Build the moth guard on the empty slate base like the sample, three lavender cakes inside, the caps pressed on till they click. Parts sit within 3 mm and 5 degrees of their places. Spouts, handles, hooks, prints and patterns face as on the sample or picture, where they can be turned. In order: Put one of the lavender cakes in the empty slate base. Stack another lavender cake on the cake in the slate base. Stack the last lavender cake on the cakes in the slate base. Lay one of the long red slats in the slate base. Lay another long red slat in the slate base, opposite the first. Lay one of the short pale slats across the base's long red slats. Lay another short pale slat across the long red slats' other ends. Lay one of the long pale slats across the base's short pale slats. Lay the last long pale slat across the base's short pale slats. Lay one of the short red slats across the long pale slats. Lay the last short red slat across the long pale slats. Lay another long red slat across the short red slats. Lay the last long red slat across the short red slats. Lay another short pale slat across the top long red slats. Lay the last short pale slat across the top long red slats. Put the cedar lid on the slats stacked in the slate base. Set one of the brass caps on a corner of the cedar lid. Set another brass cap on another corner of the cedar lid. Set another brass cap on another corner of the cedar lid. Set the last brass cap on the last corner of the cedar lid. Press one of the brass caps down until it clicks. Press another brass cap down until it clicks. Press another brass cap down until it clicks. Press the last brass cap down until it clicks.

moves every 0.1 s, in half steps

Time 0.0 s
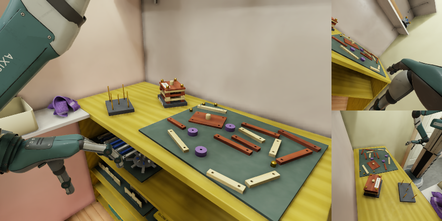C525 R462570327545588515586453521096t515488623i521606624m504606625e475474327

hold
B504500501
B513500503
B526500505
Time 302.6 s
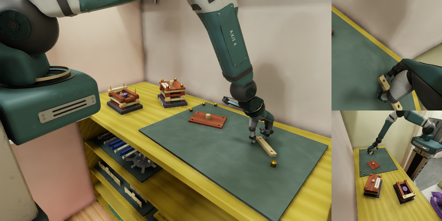C525 R585598401504600494593499538023t515521624i515573625m507543574e510473376

R469500503480470490500
R468500500480470490500
R467502498480470490500
R468502494481472488500
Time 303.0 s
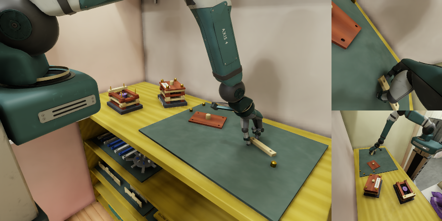C525 R578598400516597480580499560023t515521624i515573625m507543574e509469377

R469502492480472486500
R469502490481472484500
R470502488481474482500
R472502485482476480500
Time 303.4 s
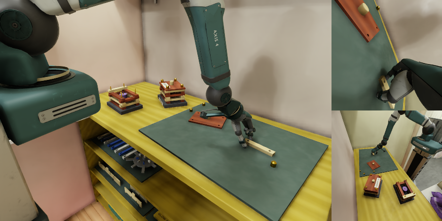C525 R572598398534590472566498575023t515521624i515573625m507543574e508467378

R474502483480476479500
R477502482481478477500
R481504484483480476500
R486504486488486482500
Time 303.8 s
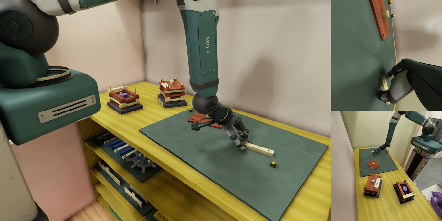C525 R568598394553579468553498584023t515521624i515573625m507543574e508468378

R491502490492492488500
R496502494496496494500
hold
hold
R500500500500500500500
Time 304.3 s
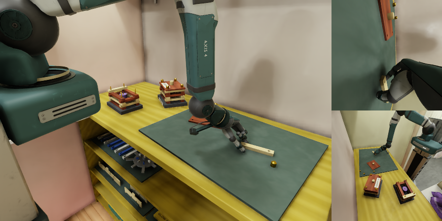C525 R567598393556576468551499586023t515521624i515573625m507543574e509470378

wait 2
R502500505500498500500t500506500i500496500
R505500510
Ri500496500
Rt500505500i500496500
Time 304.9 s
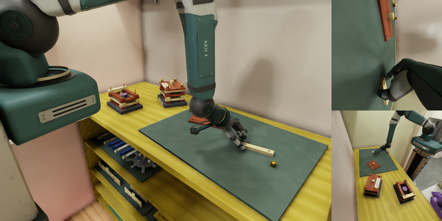C525 R568598394557576468550499586016t515526624i515570625m507543574e509470378

Rt500504500i500496500
Rt500504500i500496500
Rt500504500i500496500
Rt500504500i500496500
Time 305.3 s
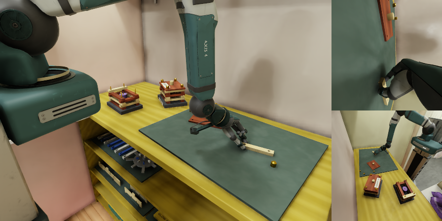C525 R568599394557576468550499586009t515530625i515566625m507543574e509470378

Rt500504500i500495500
Rt500502500i500497500
Rt500504499i501497499m499500499
Rt500508498i501493498m500500497
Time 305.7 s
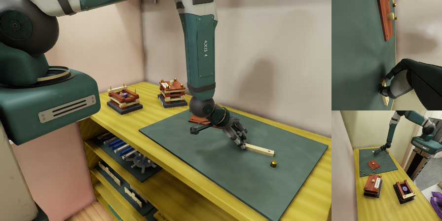C525 R568598394557576468550499586007t515532625i515564626m507543574e509470378

Rt500509497i501492497
Rt501509497i501491497m500500497
Ri501491498m500500497
Rm500500497
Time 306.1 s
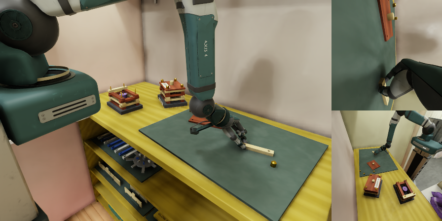C525 R568599394557576468550499586005t515533624i515563625m507543570e509470378

R500496500m500500497
R500484500
R500468500m500500497
R500450500
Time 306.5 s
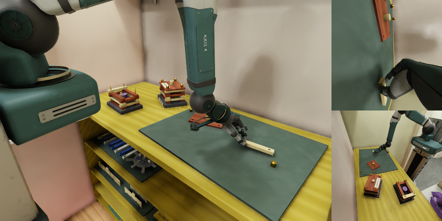C525 R568594394557576468550499586005t516533624i515563626m507544567e507467378

R500442500
R500452500m500500497
R500468500
hold
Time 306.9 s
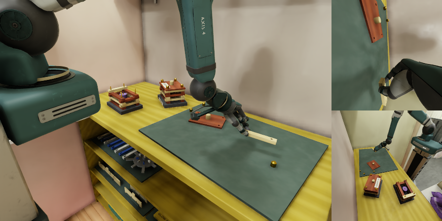C525 R568585395557576468550499586005t516533624i515563626m507544564e503458377

Rm500501499
hold
hold
R491496507500498500500
R477492515498494499500
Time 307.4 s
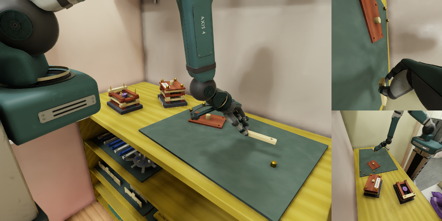C525 R568585395557576468550499586006t516533624i515563626m507544563e503458377

R456486530498490499500
R438482542499486497500
R424478552499482497500
R415476557498480499500
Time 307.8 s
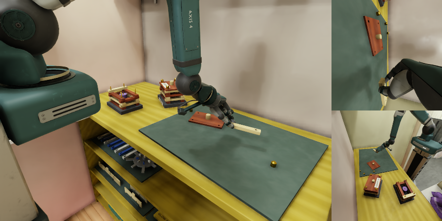C525 R555581403561575473541499591006t516533624i515563626m507544563e498453382

R412474560498478499500
R411476562499476497500
R414476561499476497500
R414476561498476499500
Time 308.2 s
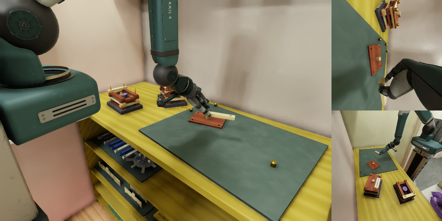C525 R536575415566573483525500597006t516533624i515563626m507544563e489447389

R411476562498474499500
R411476562499472497500
R411474562499472497500
R412476560501472498500
